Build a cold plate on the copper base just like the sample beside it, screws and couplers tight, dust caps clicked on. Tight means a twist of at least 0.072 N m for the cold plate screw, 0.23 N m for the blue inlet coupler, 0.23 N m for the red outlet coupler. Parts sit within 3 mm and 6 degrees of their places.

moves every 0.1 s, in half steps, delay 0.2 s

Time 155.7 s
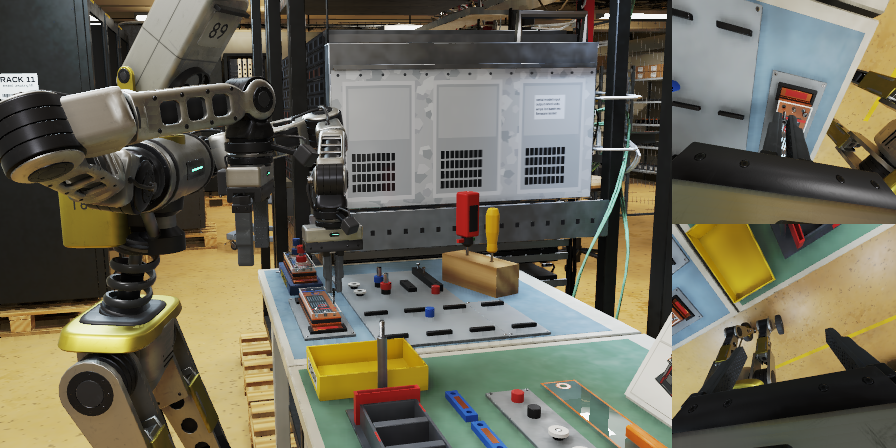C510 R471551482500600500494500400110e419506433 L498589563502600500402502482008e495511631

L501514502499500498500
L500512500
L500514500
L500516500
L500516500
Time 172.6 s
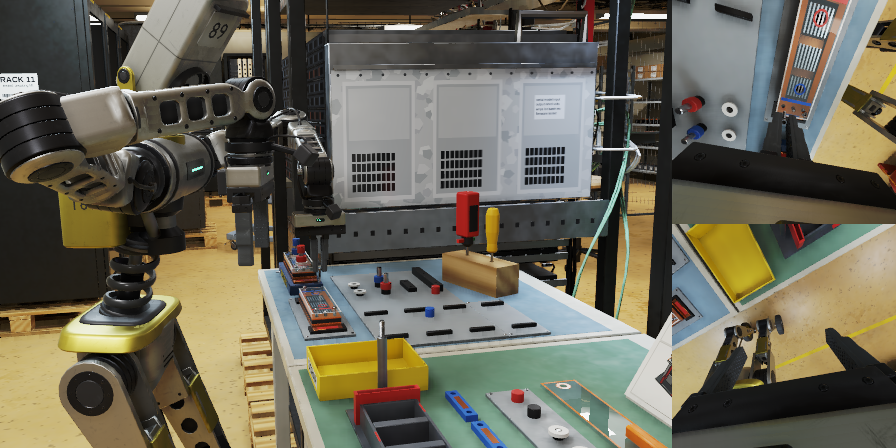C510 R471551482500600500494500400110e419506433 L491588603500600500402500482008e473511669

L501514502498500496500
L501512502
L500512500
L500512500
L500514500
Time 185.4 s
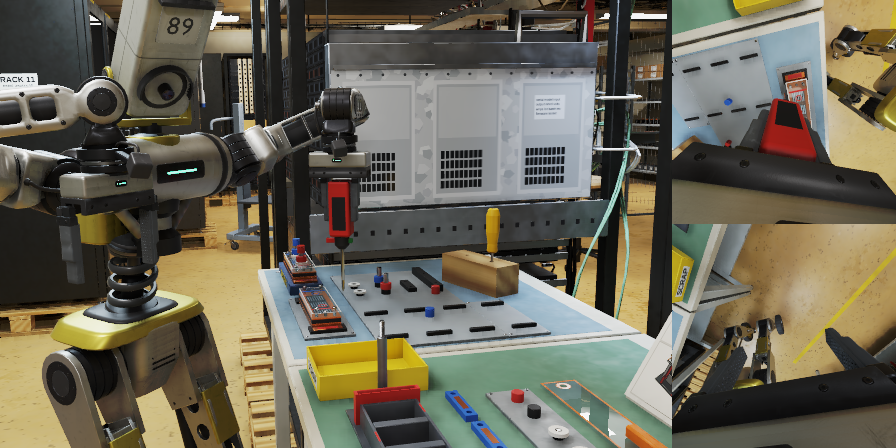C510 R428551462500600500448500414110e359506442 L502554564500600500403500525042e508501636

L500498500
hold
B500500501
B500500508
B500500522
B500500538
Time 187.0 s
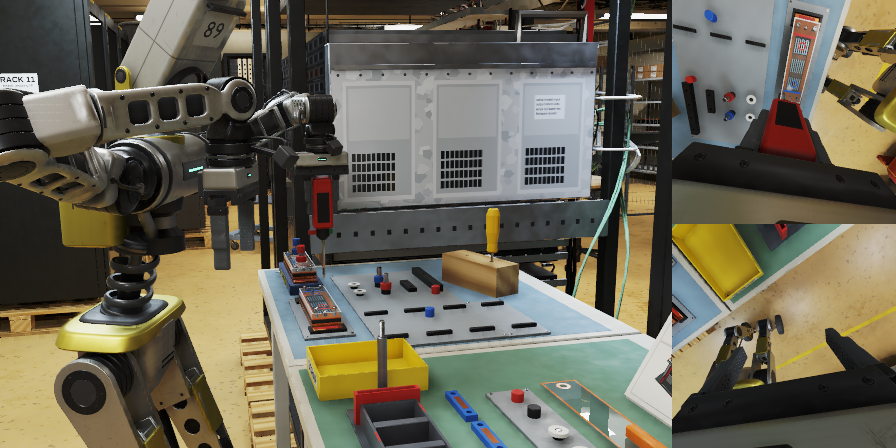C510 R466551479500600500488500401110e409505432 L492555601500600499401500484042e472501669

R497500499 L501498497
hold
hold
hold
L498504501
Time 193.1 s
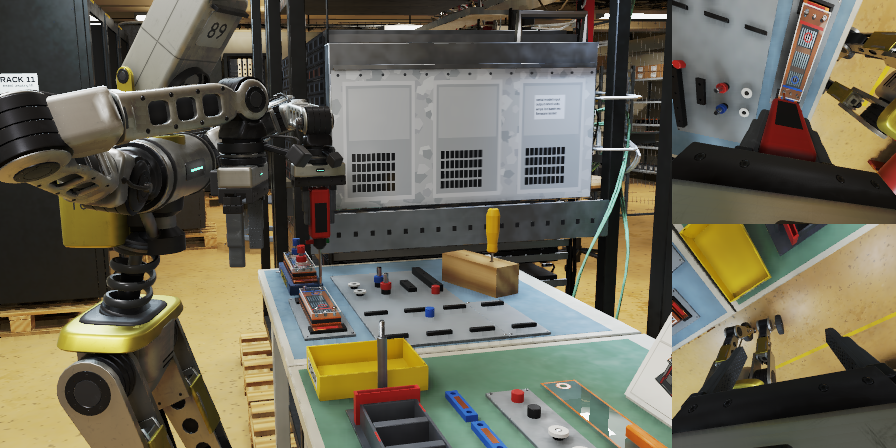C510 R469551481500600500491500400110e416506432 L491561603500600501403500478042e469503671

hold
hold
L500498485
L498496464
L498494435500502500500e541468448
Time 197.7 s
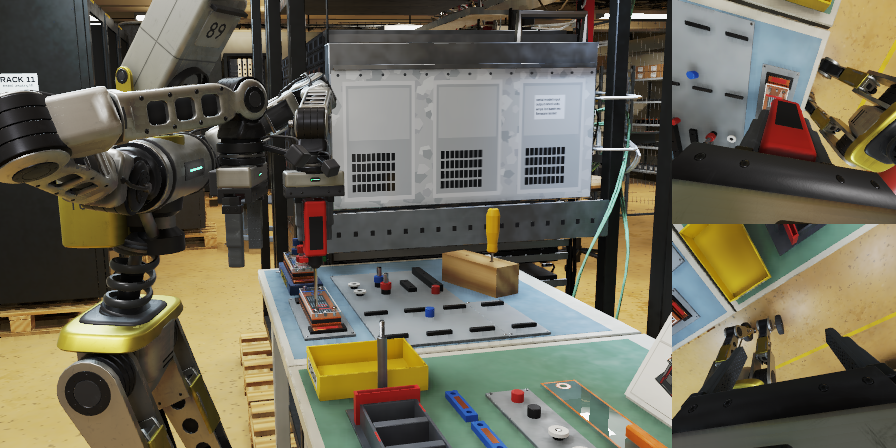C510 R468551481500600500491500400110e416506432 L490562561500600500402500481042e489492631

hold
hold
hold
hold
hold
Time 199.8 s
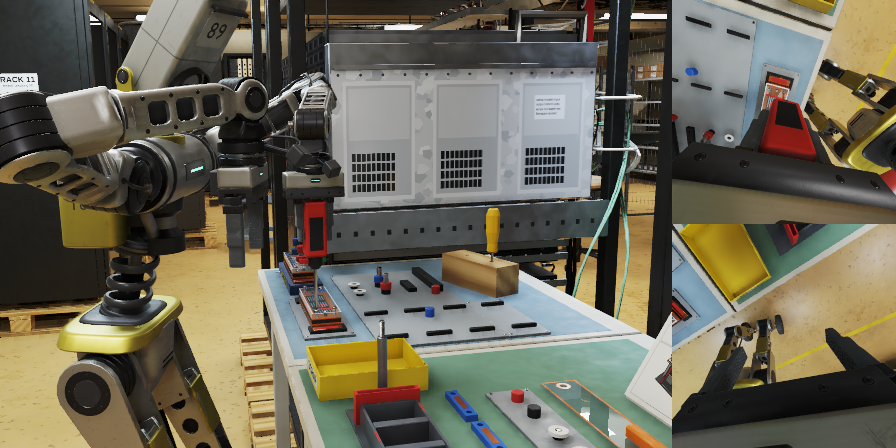C510 R469551481500600500491500400110e416506432 L490562561500600500402500478042e489492631

L498488501
hold
L500498500
hold
L503498501
L517494504
L533490505501504502500
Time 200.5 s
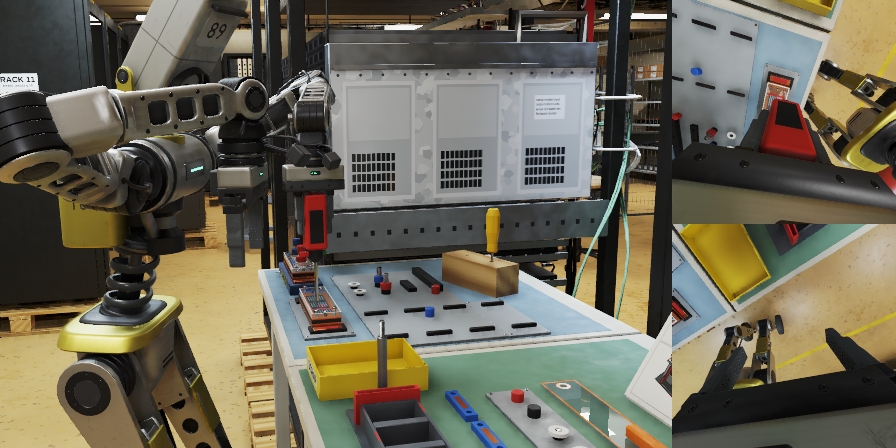C510 R469551481500600500491500400110e416506432 L490559561501600500402501478042e488491632

L537492506501506502500
L535494506500504500500
L523496503
L507498501
hold
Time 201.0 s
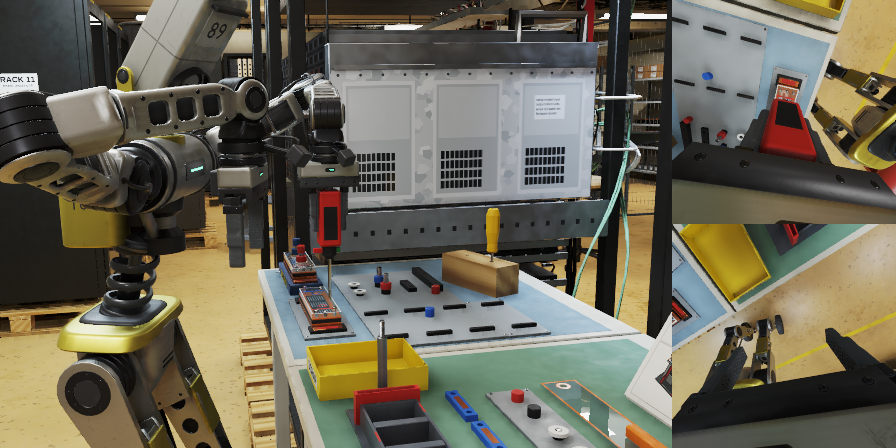C510 R469551481500600500491500400110e416506432 L498557562500600500402500481042e489493633

hold
hold
L500502500
L500508500
L500512500
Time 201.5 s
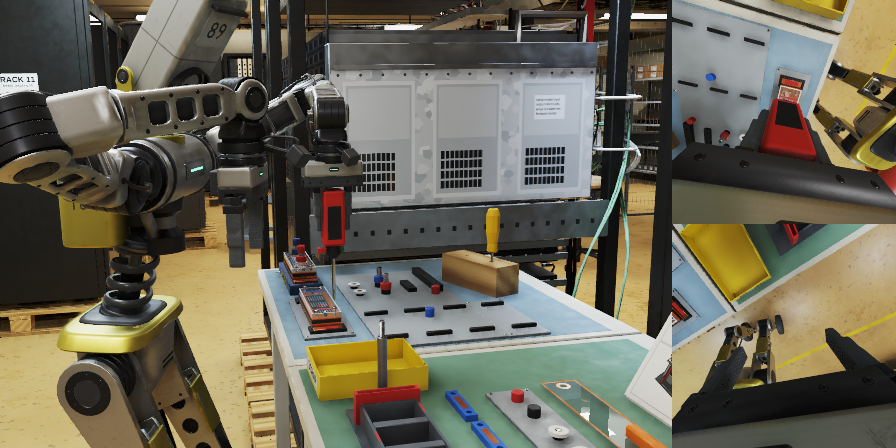C510 R469551481500600500491500400110e416506432 L499557562500600500402500481042e489493633

L500510500e500498500
L500508500e499498498
L500506500
L500508500
L500508500
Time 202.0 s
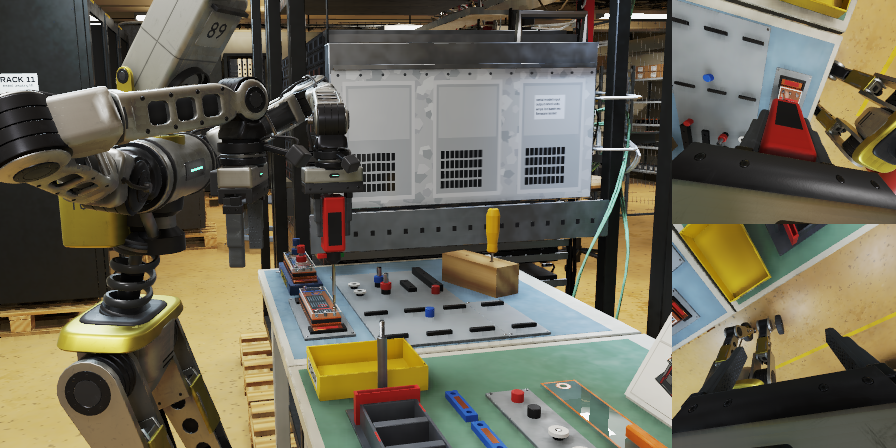C510 R469551481500600500491500400110e416506432 L499560562500600500402500481042e490493633

L500510500
L500512500
hold
L500514500
hold
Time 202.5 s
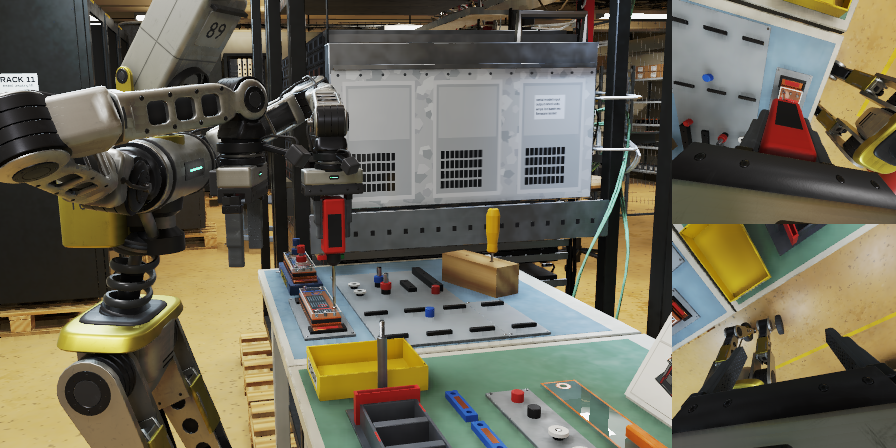C510 R468551481500600500491500400110e416506432 L499561562500600500402500481042e490494633

hold
hold
L500514500498502501500
hold
L500514500
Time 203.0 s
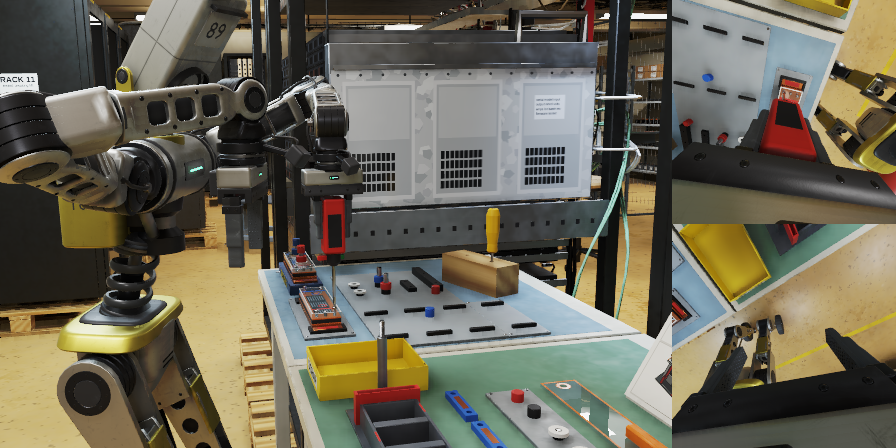C510 R468551481500600500491500400110e416506432 L499561562500600500402500481042e490494633

hold
L500516500
hold
hold
hold
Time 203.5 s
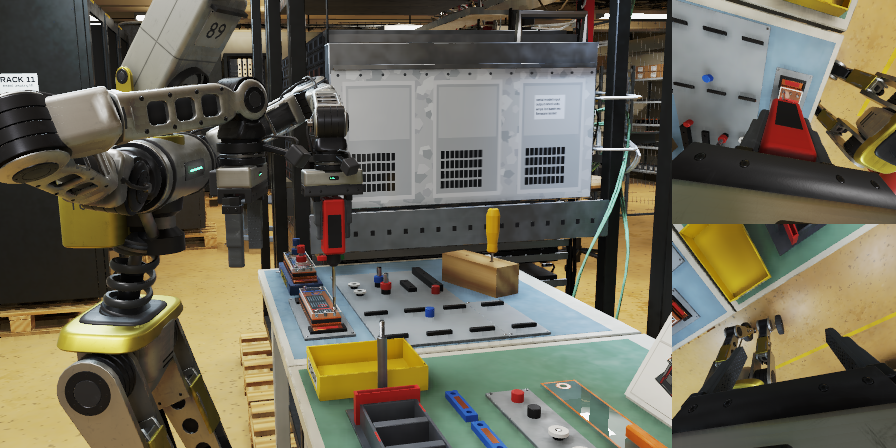C510 R468551481500600500491500400110e416506432 L499561562500600500402500482042e490494633

hold
L500516500
hold
hold
hold
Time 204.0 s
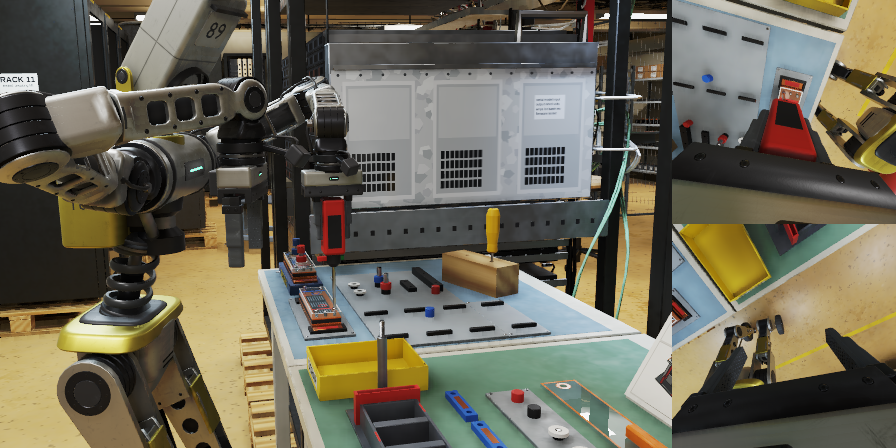C510 R468551481500600500491500400110e416506432 L499562562500600500402500482042e490494633

hold
L500516500
hold
hold
hold
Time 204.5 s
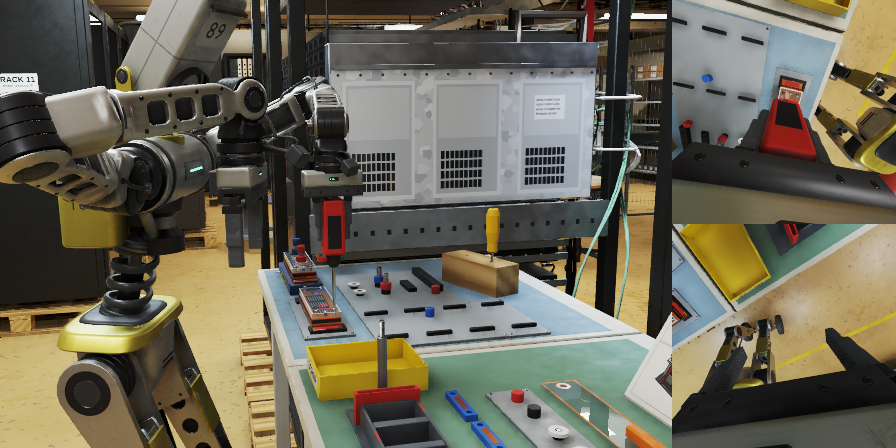C510 R468551481500600500491500400110e416506432 L499562562500600500402500482042e490494633

hold
hold
hold
hold
hold
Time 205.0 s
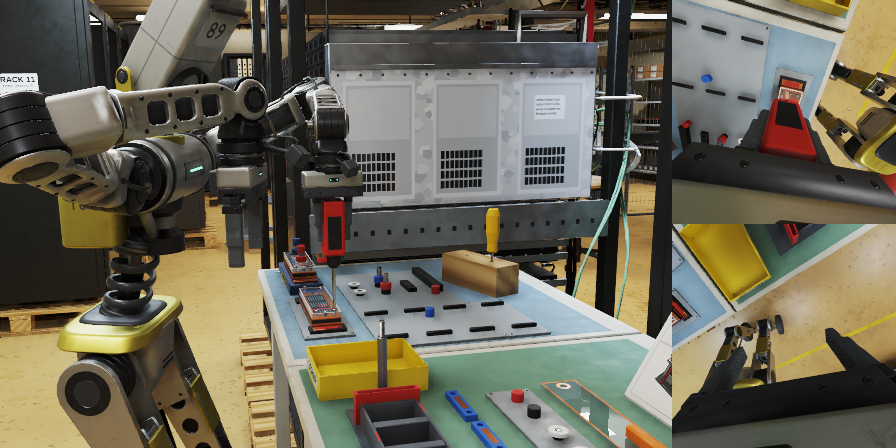C510 R468551481500600500491500400110e416506432 L499562562500600500402500481042e490494633

hold
hold
hold
hold
hold
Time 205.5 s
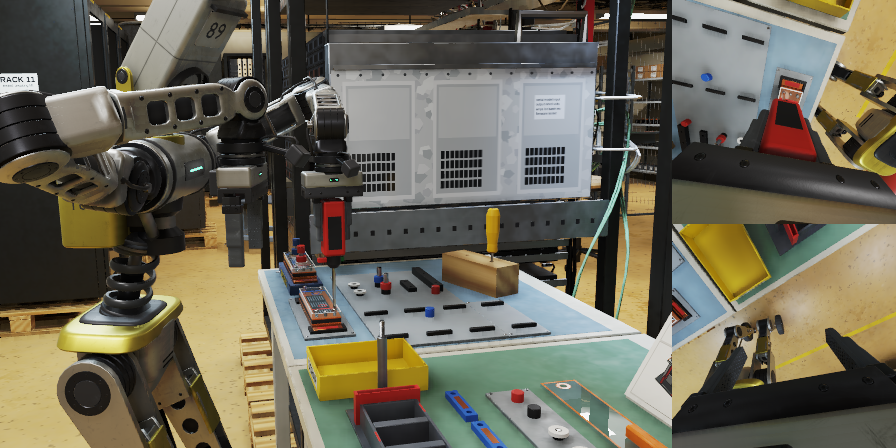C510 R468551481500600500491500400110e416506432 L499562562500600500402500480042e490494633

hold
L500514500
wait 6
L500510500500502500500
L500506500500500500500
L500502500500498500500
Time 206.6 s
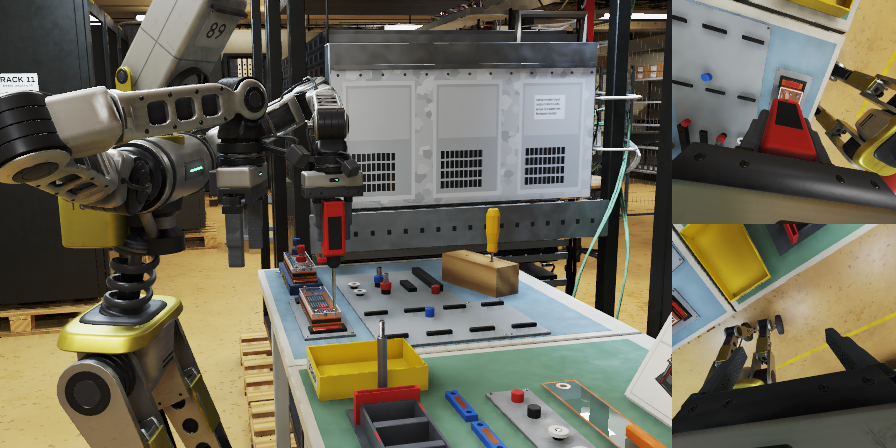C510 R468551481500600500491500400110e416506432 L499562562500600500402500480042e490494633

L500500500500496500500
L500494500
L500488500
L500480500
L499478498
hold
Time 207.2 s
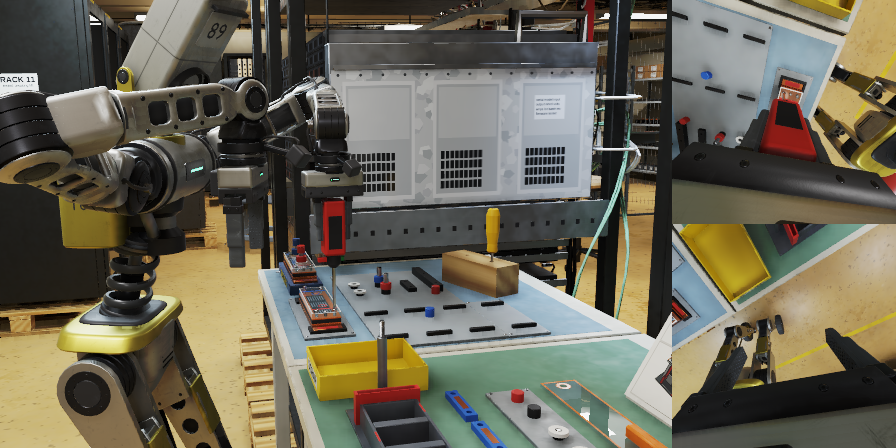C510 R469551481500600500491500400110e416506432 L499561562500600500402500478042e490494633

L500496500
hold
hold
L493498514
L486496532
L475494559500502500500
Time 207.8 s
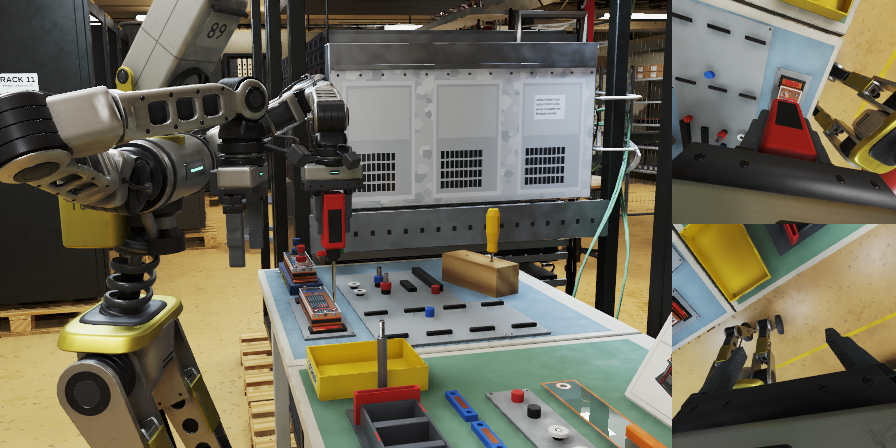C510 R469551481500600500491500400110e416506432 L499559562500600500402500478042e489493633

L466494582e464498583
L460494594500502500500e452504595
L457494597500504500500e444514598
L457494597501504502500e438524594
L460496589e434528585
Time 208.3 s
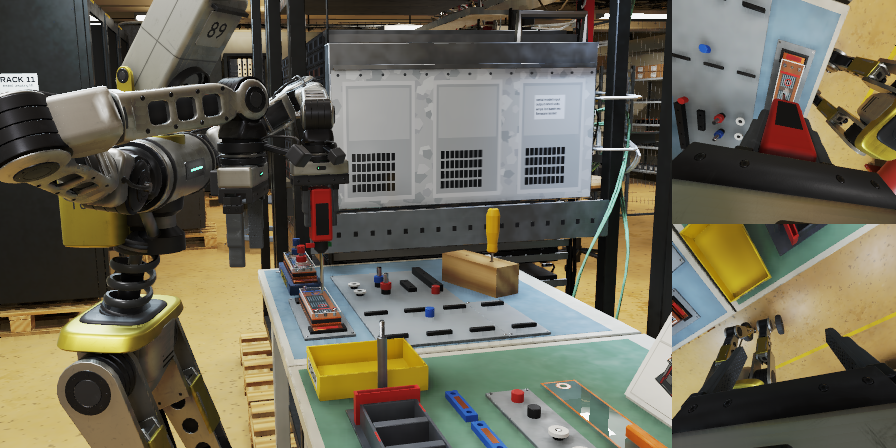C510 R469551481500600500491500400110e416506432 L491558580500600500402500479042e482493651

L470500567501502502500e446526562
L483498540
L493498518
hold
hold
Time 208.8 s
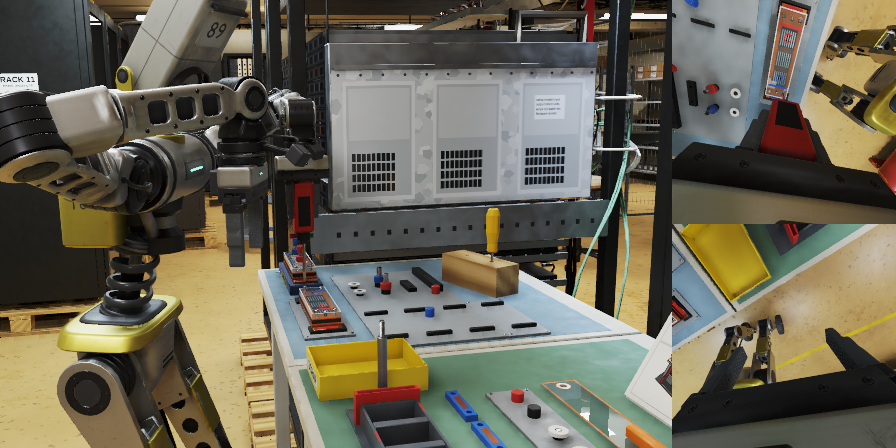C510 R469551481500600500491500400110e416506432 L482557600500600499402500481042e467500671

L500498500
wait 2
L501502502
L501508502502500499500
L501512502
L500510500
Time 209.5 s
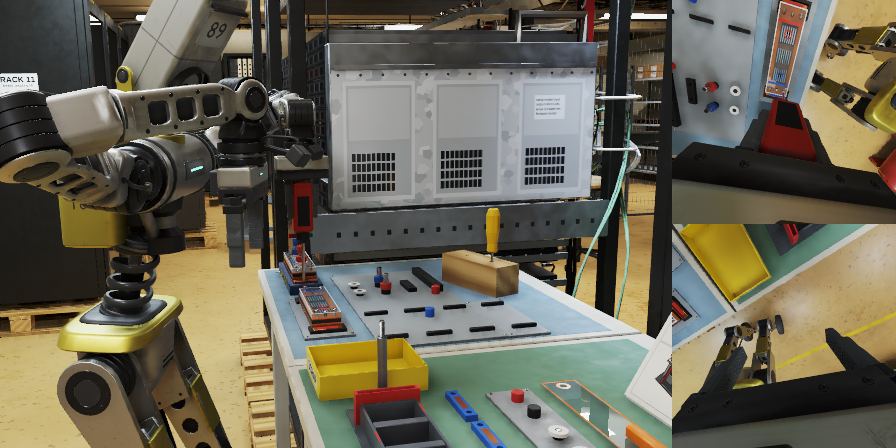C510 R469551481500600500491500400110e416506432 L482558601500600500402499481042e466501671

L500508500
L500508500
L500508500
L500508500
L500510500
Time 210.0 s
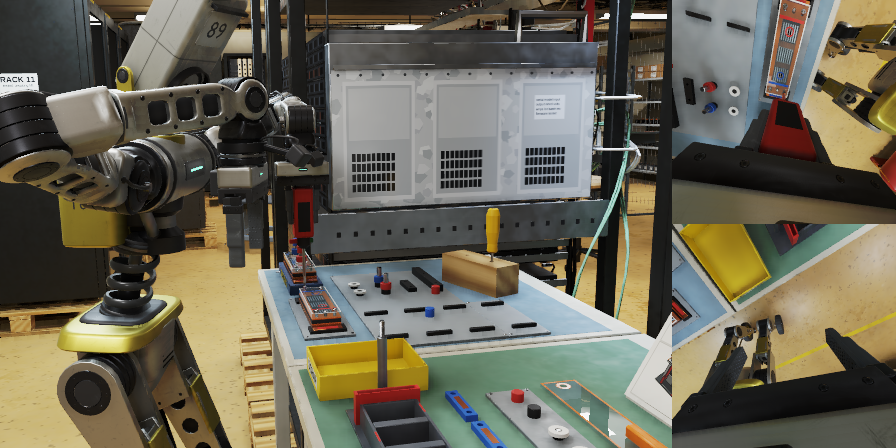C510 R469551481500600500491500400110e416506432 L482561601500600500402500481042e467502671

L500512500
L500512500
hold
L501514502
hold
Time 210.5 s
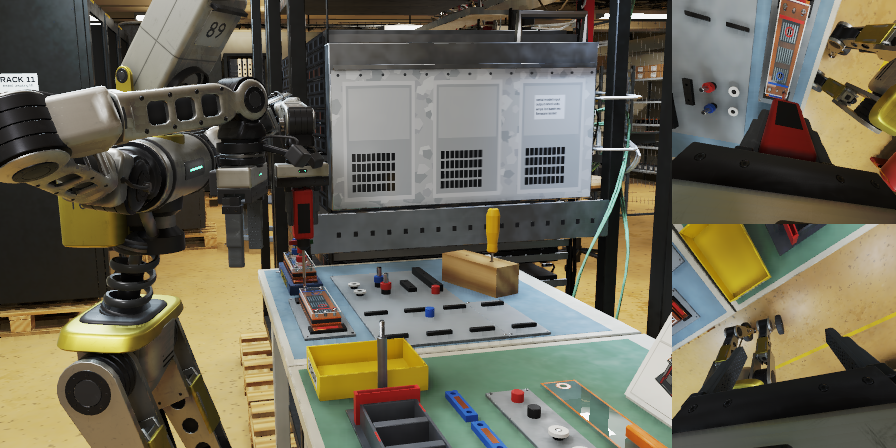C510 R468551480500600500491500400110e416506432 L482561601500600501402500481042e468502671

hold
hold
hold
hold
L501514502
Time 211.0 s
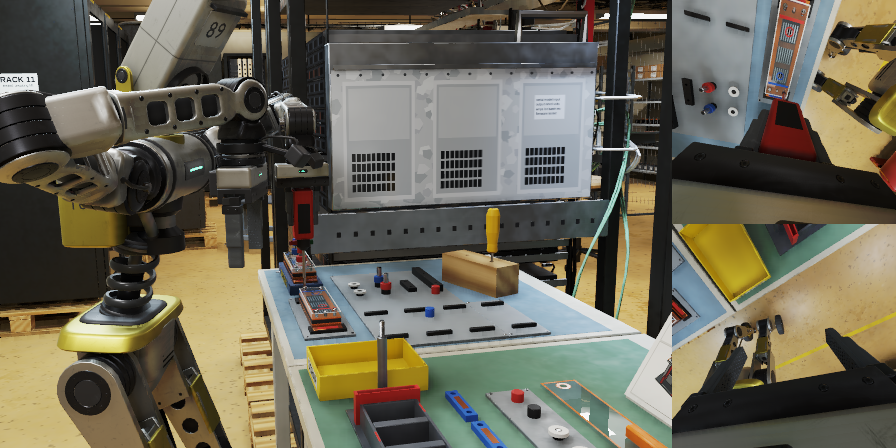C510 R468551480500600500491500400110e416506432 L482561601500600500402500481042e467502671

hold
hold
L500514500
hold
hold
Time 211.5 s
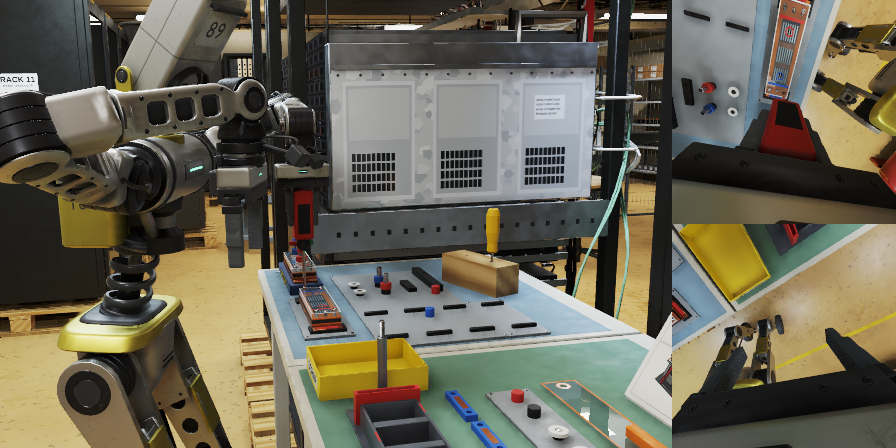C510 R468551480500600500491500400110e416506432 L482562601500600500402500481042e467502671

L501514502
hold
hold
L501514502
hold
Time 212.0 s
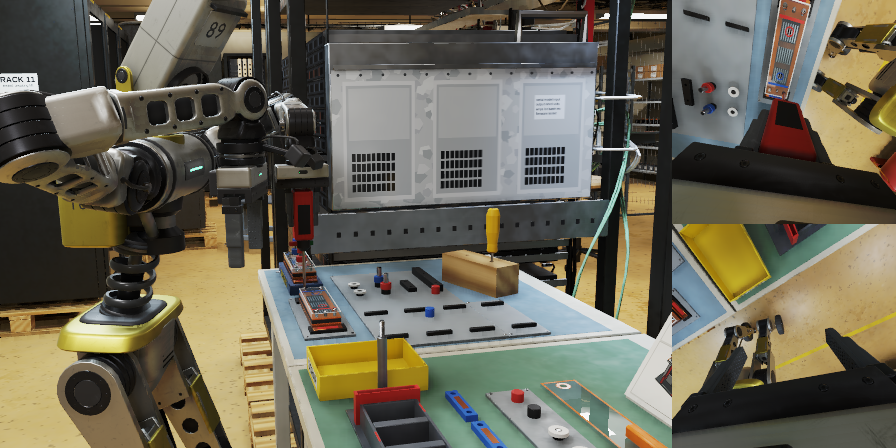C510 R468551480500600500491500400110e416506432 L482562601500600501402500481042e468502671

hold
L501514502
hold
hold
L500514500
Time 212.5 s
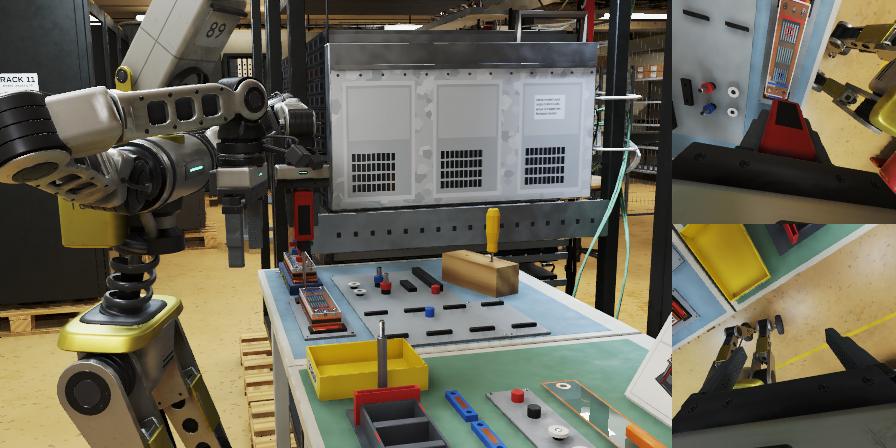C510 R468551480500600500491500400110e416506432 L482562601500600500402500481042e468502671

hold
hold
L501514502
hold
hold
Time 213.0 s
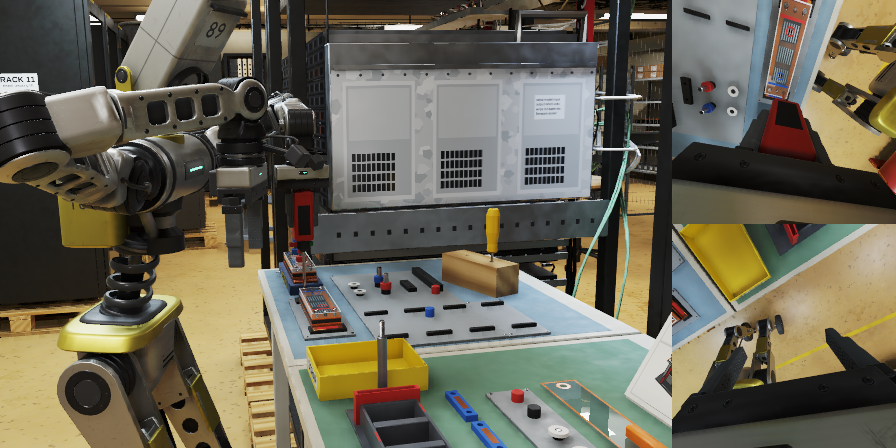C510 R468551480500600500491500400110e416506432 L482562601500600501402500480042e468502671

hold
hold
hold
hold
L501510502499504498500
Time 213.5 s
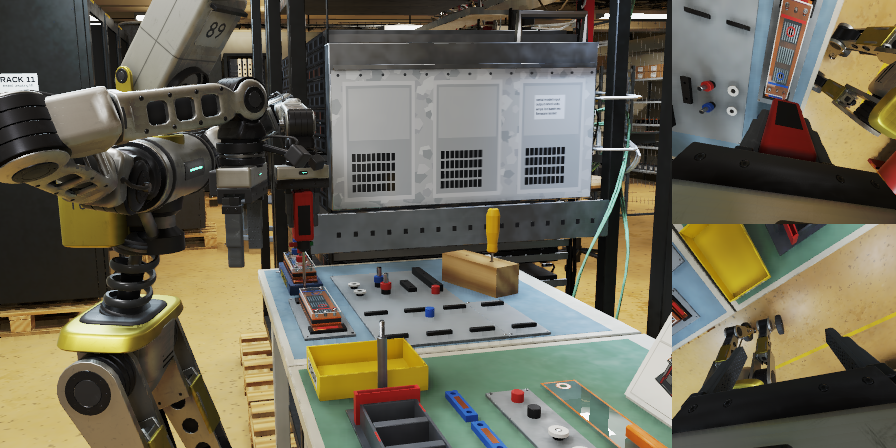C510 R468551480500600500491500400110e416506432 L482562601500600501402500479042e468502671

L501506502499500498500
L501504502500498500500
L500500500500498500500
L500494500
L500488500
L500480500
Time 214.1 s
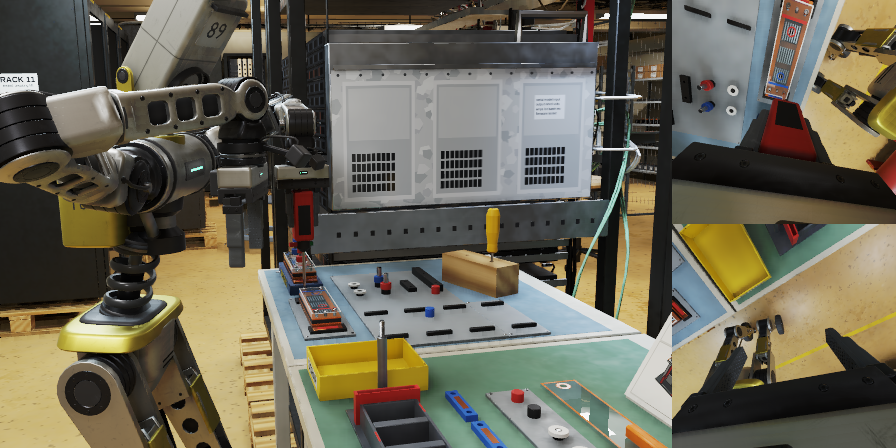C510 R469551481500600500491500400110e416506432 L482562601500600500402500478042e467502671

L500480500
hold
L500496500
hold
hold
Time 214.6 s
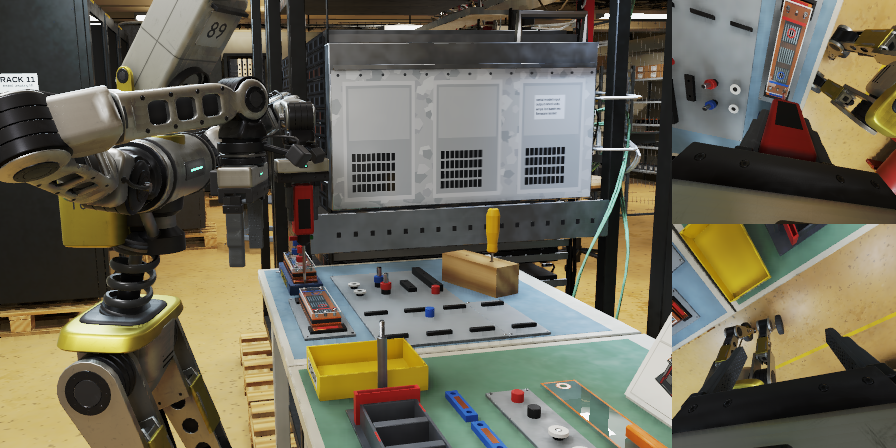C510 R469551481500600500491500400110e416506432 L482559601500600500402500478042e467501671

L509482520500496500500
L518464542500490500500
L527458569499484498500
L536464589500482500500
L538490593500482500500e444536537
L535516585502484499500
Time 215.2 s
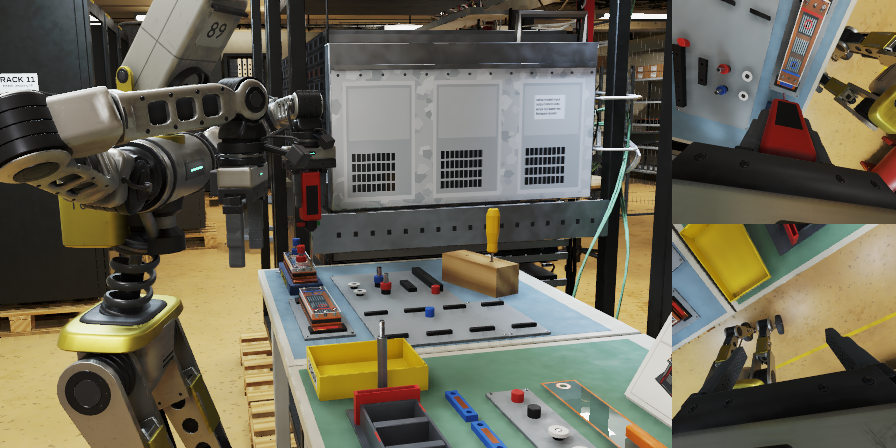C510 R469551481500600500491500400110e416506432 L487552612500600500405500470042e460504677

L524528555502490499500
L511530526
L503518507502498499500
L501506502
hold
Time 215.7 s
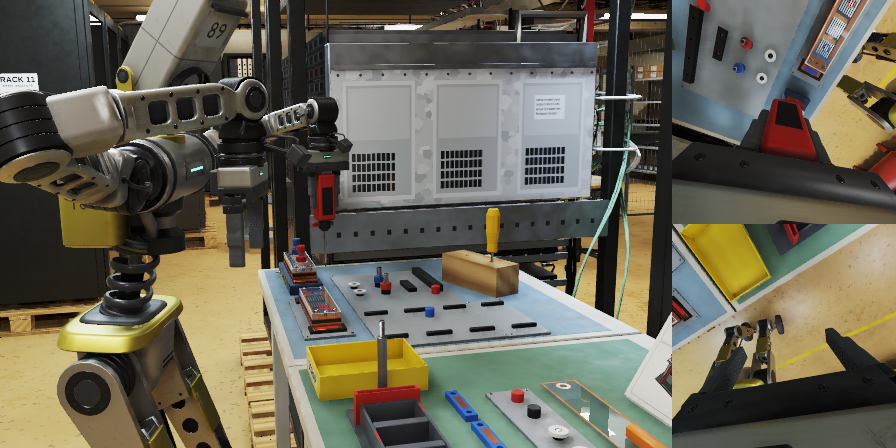C510 R469551481500600500491500400110e416506432 L494557628500600500408500461042e450513684

hold
B500500499
B500500491
B500500478
R499500498 B500500462
L501498497 B500500449
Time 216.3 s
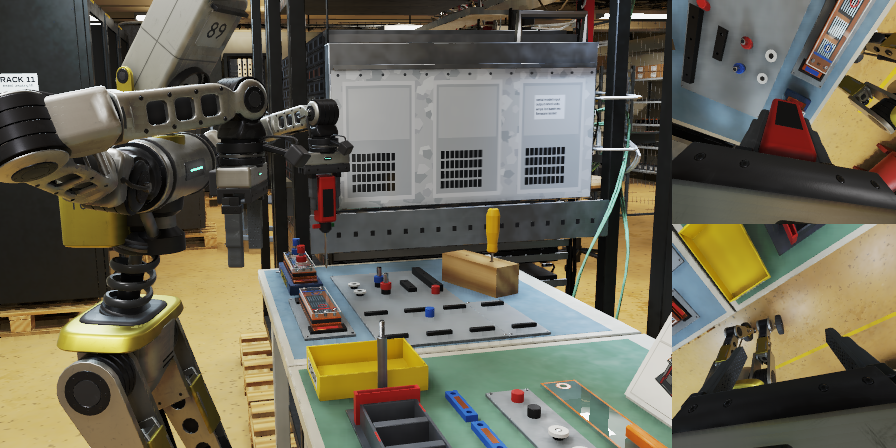C510 R468551480500600500490500401110e414506432 L494557627500600500408500461042e451514684

B500500439
R497500499 L499498498 B500500434
L499498498 B500500432
B500500433
B500500439
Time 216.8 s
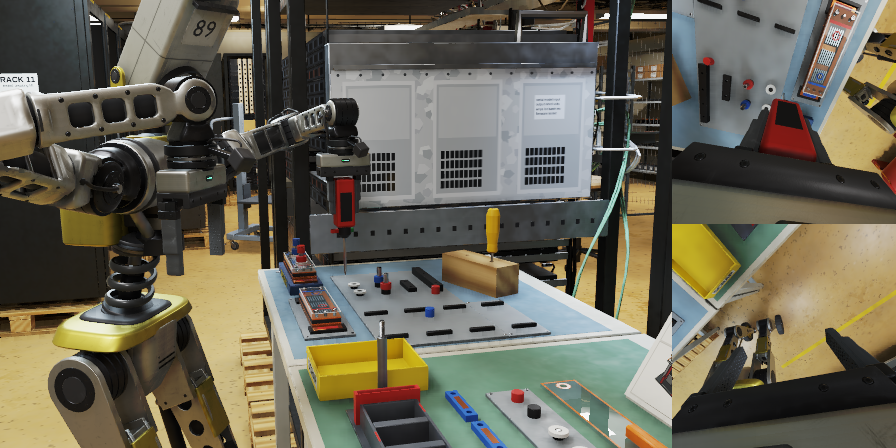C510 R450551470500600500470500404110e388506433 L506557609500600500402500480042e475514672

B500500449
B500500462
B500500476
R503500501 L499498503
hold
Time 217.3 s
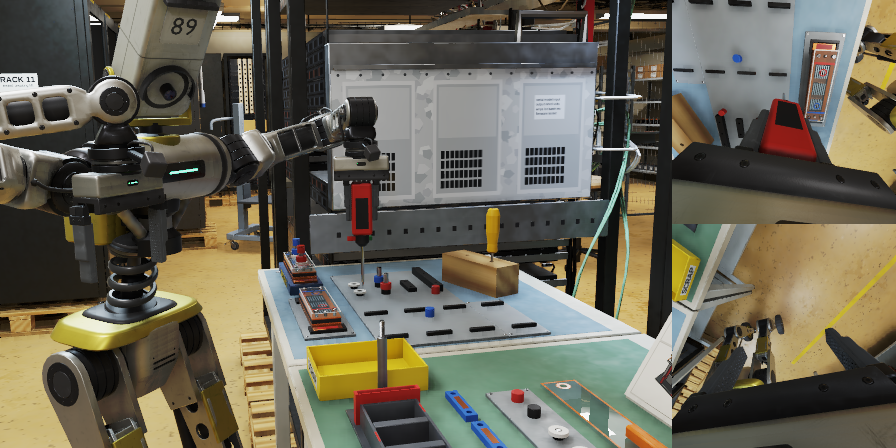C510 R430551462500600500451500413110e362507440 L514557586500600500400500501042e497514655

hold
hold
hold
L507496506500498500500
L518494516500496500500
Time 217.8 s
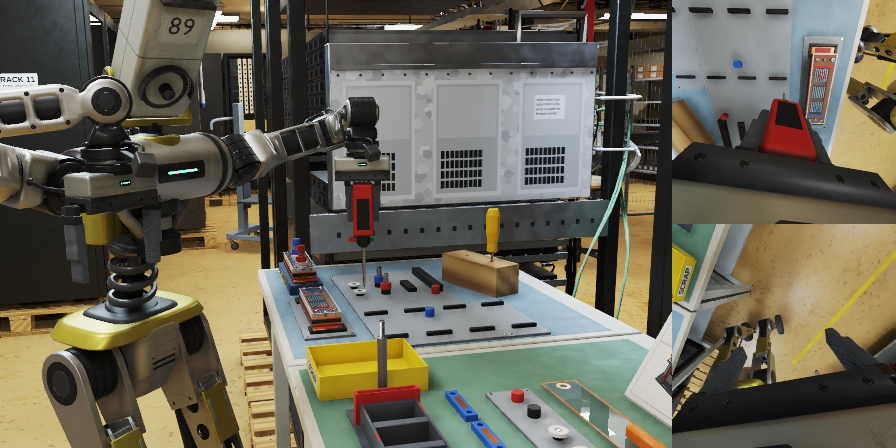C510 R429551462500600500449500414110e360506441 L514557585500600500400500503042e498514654

L532492530500492500500
L547490543500488500500
L567488558500484500500
L580488570500482500500
L589488579502478499500
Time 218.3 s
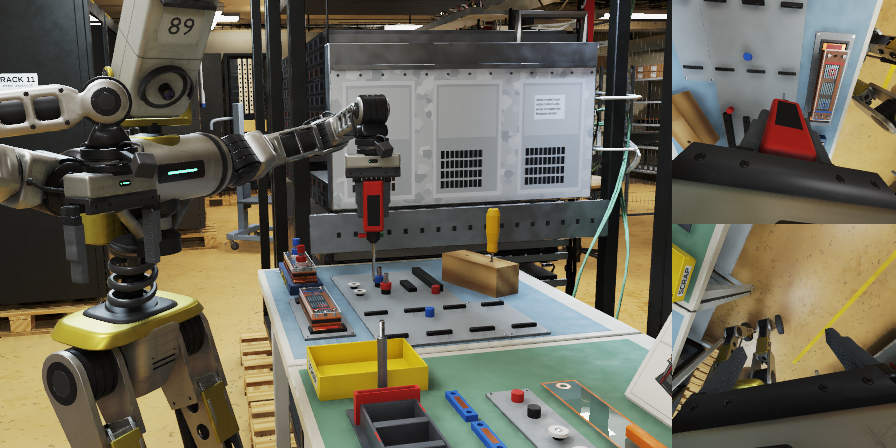C510 R429551462500600500449500414110e360506441 L521556591500600500400500497042e496517657

L592486582502476499500
L595486583500478500500
L595486583502478499500
L595490583501478497500e518478481
L596492581501478497500e525470472
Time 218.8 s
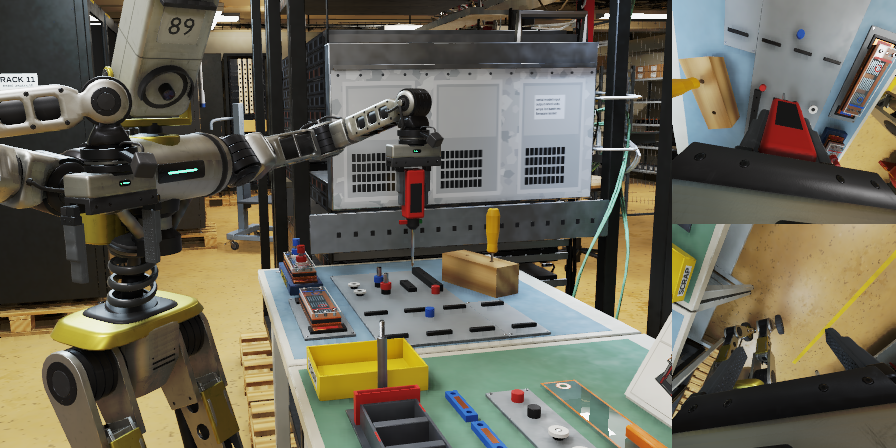C510 R429551462500600500449500414110e360506441 L546553613499600499403499477042e494519659

L592492578501478497500
L586496574502480499500
L573498562502482499500
L558496549503486497500
L539496531503492497500
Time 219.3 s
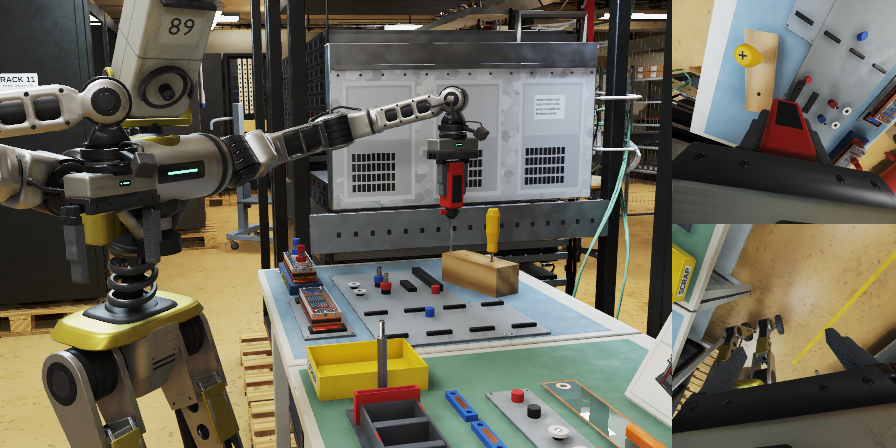C510 R429551462500600500449500414110e360506441 L571551635499600499410499457042e502512650

L525496518501496497500
hold
L504496500
hold
hold
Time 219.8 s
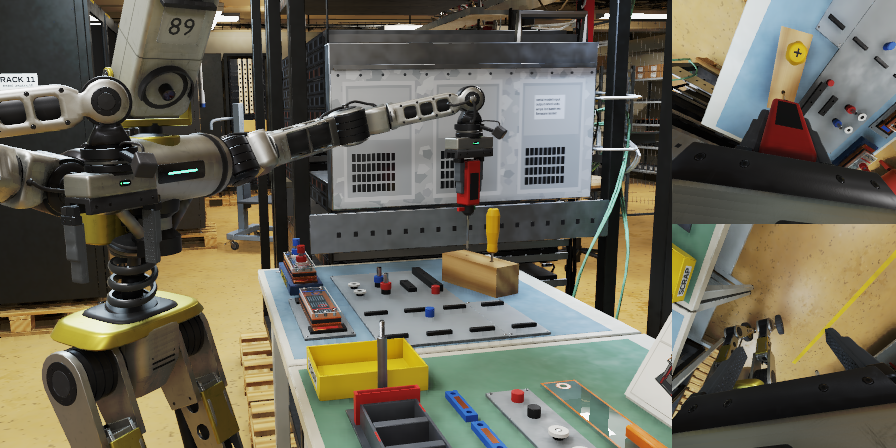C510 R429551462500600500449500414110e360506441 L580551643500600500413500450042e509510639

L500504500
L498508501
L499514503501498502500
L500520504
L501528502
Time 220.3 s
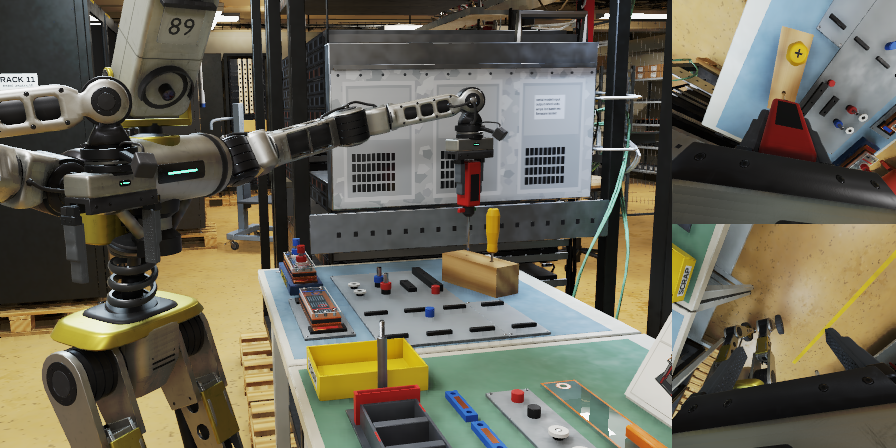C510 R429551462500600500449500414110e360506441 L580552643500600500413500450042e509511639

L498534501
L498538501
L501552502
L502564506
L499538503
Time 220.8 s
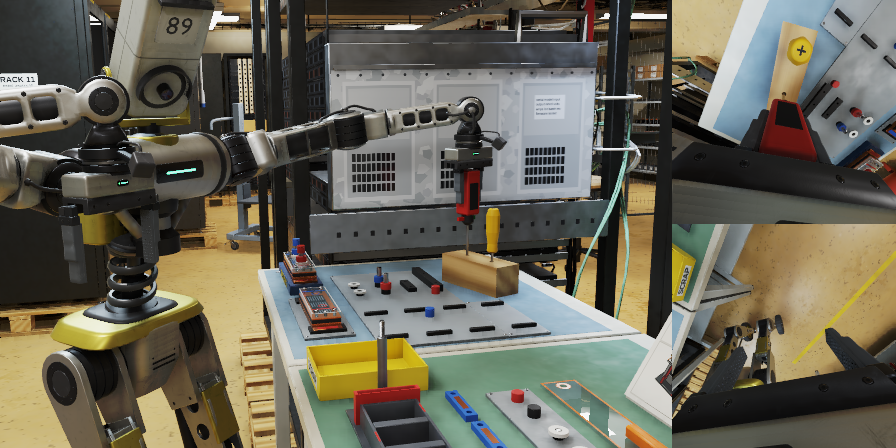C510 R428551462501600500449500414110e360506441 L580558643501600501414501450042e509513641

L497520499
L499518498
L500512500
L500504500
hold
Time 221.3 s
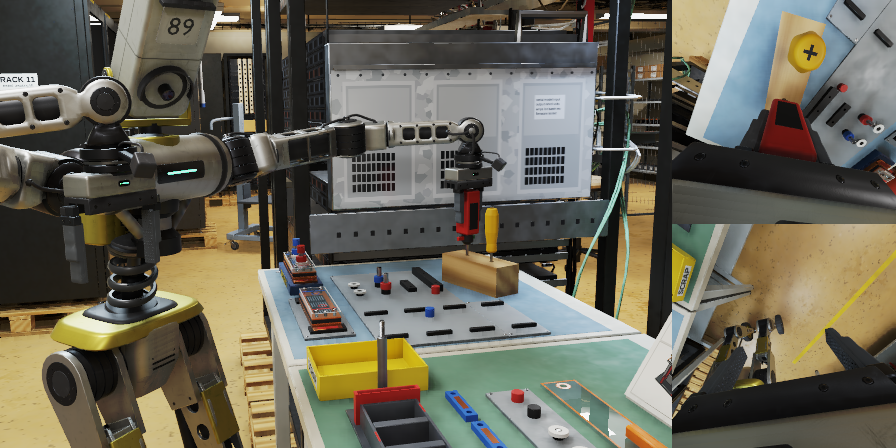C510 R429551462500600500449500414110e360506441 L580570644500600500414500450042e508518643

hold
hold
L498500501500500500514
hold
hold
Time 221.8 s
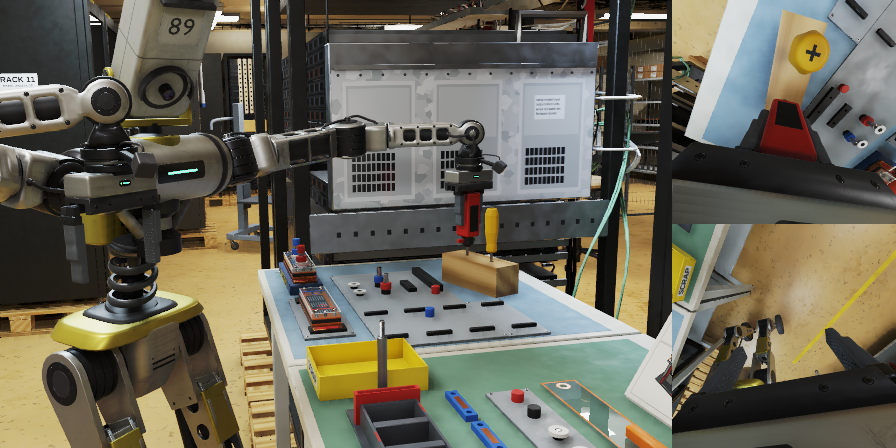C510 R429551462500600500449500414110e360506441 L580571644500600500414500450042e508518643

hold
L500494500
L500480500
L502458499
L502436499
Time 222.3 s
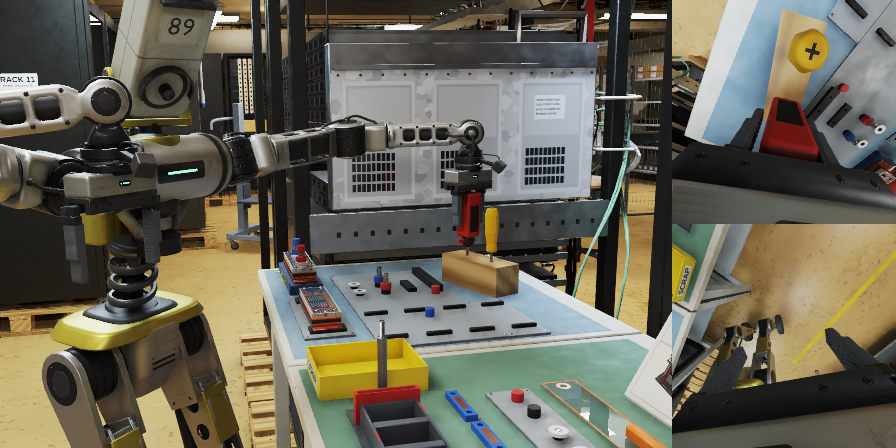C510 R429551462500600500449500414110e360506441 L580570644500600500414500450056e508518643

L500424500
L500420500
L493432490500502500500
L484454472500506500500
L472478451501510502486
